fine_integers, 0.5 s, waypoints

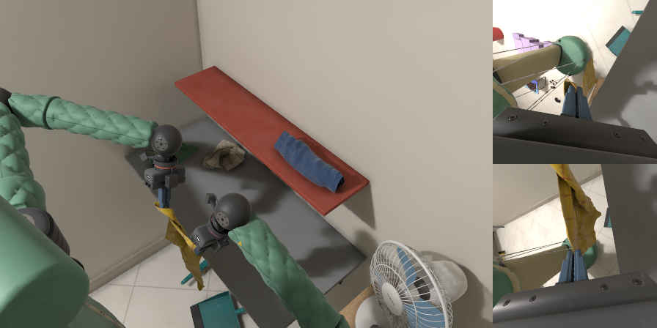R 417 192 250, -36 29 -89, 93 6 -36, 2. L 405 386 251, -33 -28 -90, 93 6 -36, 2. Base. Camera 208 -330 1164, 39 57 -72, 82 -57 0
41659,19162,24984,-18778,-18891,706,184,40460,38570,25075,-20081,-22381,6777,184,0,0,0

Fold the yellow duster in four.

41416,19068,18223,-18748,-18848,774,0,40269,38642,18370,-20068,-22359,6749,10,2,-18,0
